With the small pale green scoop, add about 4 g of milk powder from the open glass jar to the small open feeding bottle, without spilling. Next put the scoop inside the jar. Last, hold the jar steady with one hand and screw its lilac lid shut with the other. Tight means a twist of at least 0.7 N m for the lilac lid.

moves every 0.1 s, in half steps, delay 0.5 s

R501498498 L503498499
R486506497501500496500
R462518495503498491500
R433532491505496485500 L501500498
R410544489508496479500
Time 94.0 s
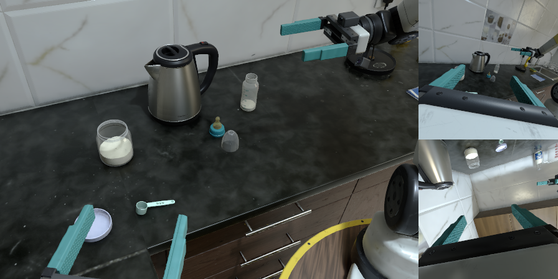C542 R548597441403507475525499403110e610535392 L480599324512512599599499489110e538533256

R398550488509496476500
R396552488509496476500
R398552488509496476500
R397552490510496474500
R395550490511496474500
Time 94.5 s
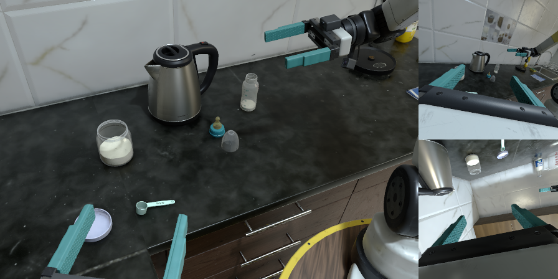C542 R534604440405518473527500404110e606534392 L480599324512512599599498489110e538533256

R397550490511496476500
R397552490509496476500
R397550490510496474500
R398550488511498474500
R397550490511498476500
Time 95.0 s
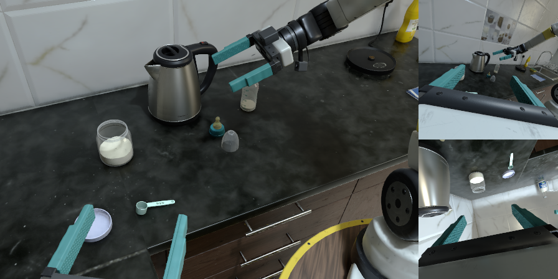C542 R505619437414542471533501405110e597536396 L480599324511512599599498489110e538533256

R399550491509496476500
R399550491509496476500
R412542491510498478500
R434532493508498484500
R463518497505500491500
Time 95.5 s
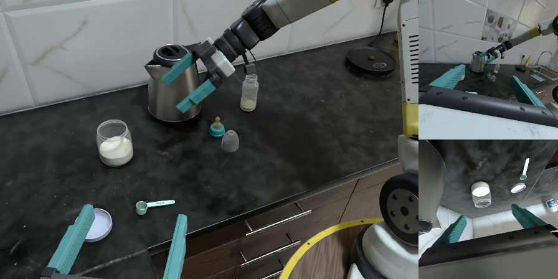C542 R476634434428563471537501407110e581543405 L480599324511512599599498489110e538533256

R487506500503500497500
R500500500
hold
hold
hold
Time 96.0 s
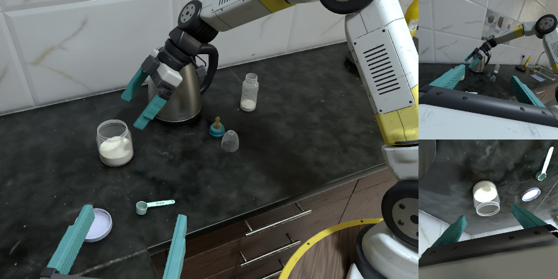C542 R455644432441576474540500409110e560552406 L480599324511512599599498489110e539533256

hold
R504496499
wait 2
R501502498
R495516496
R488532491e484522515
R479550488e478530520
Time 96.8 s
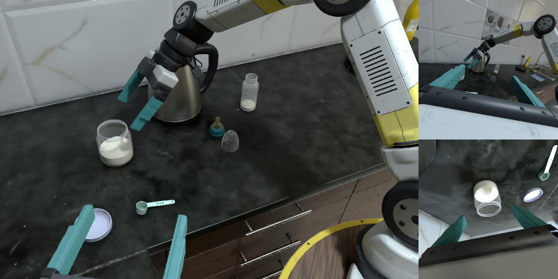C542 R454644432441576474541500409110e560552406 L480599324512512599599498489110e539533256

R475560487
R474556484
R474546484
R475538487
R476534489
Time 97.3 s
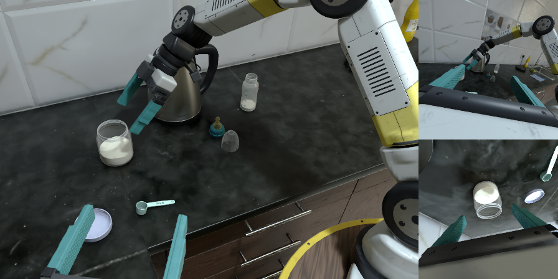C542 R452649431441576474541500409110e557555409 L480599324512512599599498489110e538533256

R480526491
R486518491
hold
R501500498
hold
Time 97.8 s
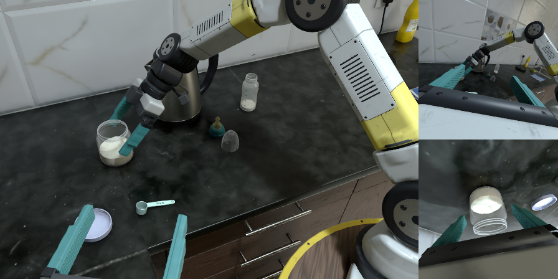C542 R445663428441576474541500409110e550563412 L480599324512512599599498489110e539533256

R503498499500500500492
hold
hold
R502498501500500500492
R502498501500500500492
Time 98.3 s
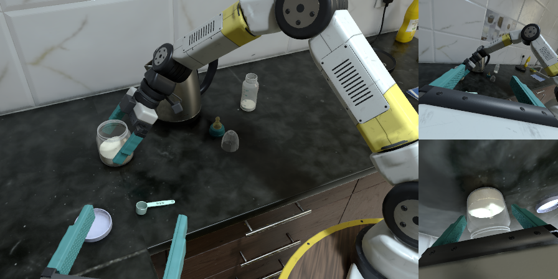C542 R442667426441576474541500409110e548565412 L480599324512512599599498489110e539533256

R503500499500500500492
R503500499500500500492
R501498498500500500492
R501498498500500500492
hold
R503498499
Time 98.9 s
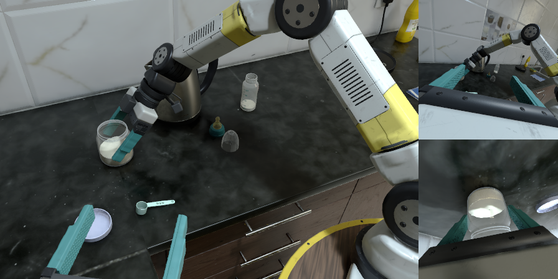C542 R442667427441577474541500409090e548565412 L480599324512512599599498489110e539533256

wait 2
R503488499
R508478495
R529478479
R547484464
R540498472
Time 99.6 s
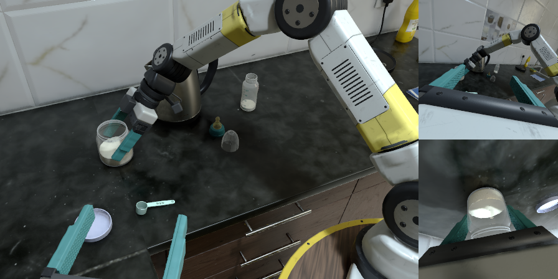C542 R442667426441577474541500409086e548565412 L480599324512512599599498489110e539533256

R520512486
R506516494
R503512497500500500524
hold
hold
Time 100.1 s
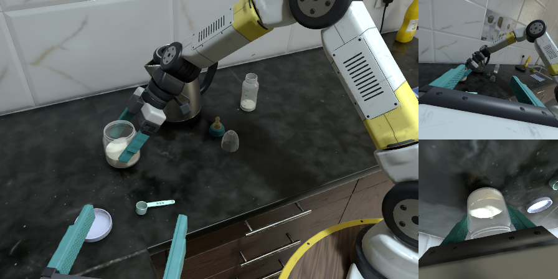C542 R449664421441577474540501408086e554559410 L480599324512512599599498488110e539533256

hold
hold
hold
hold
hold
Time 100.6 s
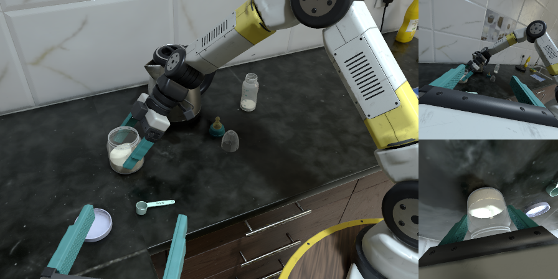C542 R450667420441577474540500409110e554560411 L480599324512512599599498489110e539533256

R513474505
R526444510
R539416514
R549406511499500502492
R558430481495500507500
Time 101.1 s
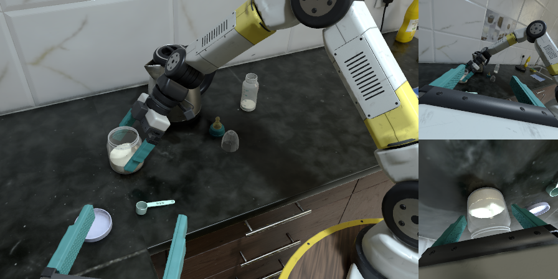C542 R450667420441577474540500409110e554560411 L480599324512512599599498489110e539533256

R564468442493502514500
R560504416491502520492e574480508
R555526407491502520500e566500530
R547532413491502518492e555516541
R541530421494502517500e546528549
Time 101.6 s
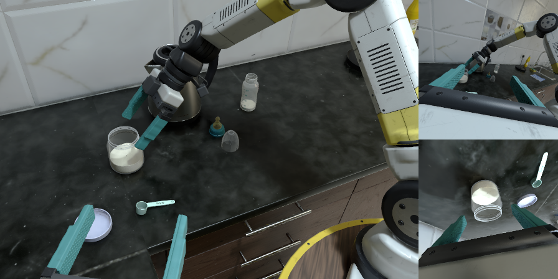C542 R461648421439575474540500408102e567547404 L480599324512512599599498488110e538533256

R539528429495502515492e535532549
R535522438493500512500
R525516454494500511492
R513508477
R504502495499500502492
